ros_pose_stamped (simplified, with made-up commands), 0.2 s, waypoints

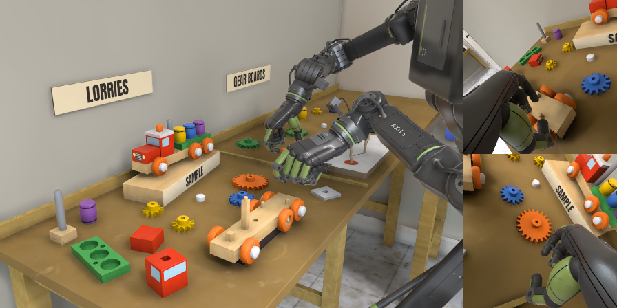R 405 -80 863, -18 13 -98, 92 36 -12, 18, tips 17 24 107, 17 70 108, 6 43 74, -10 40 66, -22 39 59. L 404 170 879, 29 -3 -96, -87 -42 -25, 17, tips 17 -24 106, 17 -70 108, 6 -43 74, -10 -40 66, -22 -39 59. Base. Camera 471 1007 1244, 7 -94 -34, -100 -7 1
right_pose: {position: {x: 0.4054, y: -0.0797, z: 0.8632}, orientation: {x: -0.565, y: -0.818, z: -0.003, w: 0.111}}
right_gripper: {position: 0.0181}
right_thumb: {thumb_x: 0.0170, thumb_y: 0.0235, thumb_z: 0.1068}
right_index: {index_x: 0.0170, index_y: 0.0699, index_z: 0.1076}
right_middle: {middle_x: 0.0062, middle_y: 0.0434, middle_z: 0.0738}
right_ring: {ring_x: -0.0101, ring_y: 0.0404, ring_z: 0.0658}
right_little: {little_x: -0.0216, little_y: 0.0388, little_z: 0.0595}
left_pose: {position: {x: 0.4039, y: 0.1697, z: 0.8787}, orientation: {x: -0.833, y: 0.533, z: -0.133, w: 0.067}}
left_gripper: {position: 0.0174}
left_thumb: {thumb_x: 0.0168, thumb_y: -0.0242, thumb_z: 0.1062}
left_index: {index_x: 0.0169, index_y: -0.0696, index_z: 0.1080}
left_middle: {middle_x: 0.0064, middle_y: -0.0434, middle_z: 0.0738}
left_ring: {ring_x: -0.0099, ring_y: -0.0404, ring_z: 0.0659}
left_little: {little_x: -0.0217, little_y: -0.0394, little_z: 0.0592}
base: {forward: 0.0000, left: 0.0000, turn_left: 0.000}

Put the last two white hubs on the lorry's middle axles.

right_pose: {position: {x: 0.3683, y: -0.1864, z: 0.8697}, orientation: {x: -0.721, y: -0.691, z: 0.054, w: 0.021}}
right_gripper: {position: 0.0176}
right_thumb: {thumb_x: 0.0170, thumb_y: 0.0233, thumb_z: 0.1068}
right_index: {index_x: 0.0166, index_y: 0.0693, index_z: 0.1082}
right_middle: {middle_x: 0.0062, middle_y: 0.0434, middle_z: 0.0739}
right_ring: {ring_x: -0.0101, ring_y: 0.0405, ring_z: 0.0658}
right_little: {little_x: -0.0211, little_y: 0.0389, little_z: 0.0589}
left_pose: {position: {x: 0.4554, y: 0.1510, z: 0.8869}, orientation: {x: -0.771, y: 0.628, z: -0.027, w: 0.100}}
left_thumb: {thumb_x: 0.0169, thumb_y: -0.0240, thumb_z: 0.1062}
left_index: {index_x: 0.0166, index_y: -0.0692, index_z: 0.1085}
left_middle: {middle_x: 0.0064, middle_y: -0.0430, middle_z: 0.0736}
left_ring: {ring_x: -0.0099, ring_y: -0.0398, ring_z: 0.0653}
left_little: {little_x: -0.0209, little_y: -0.0388, little_z: 0.0594}
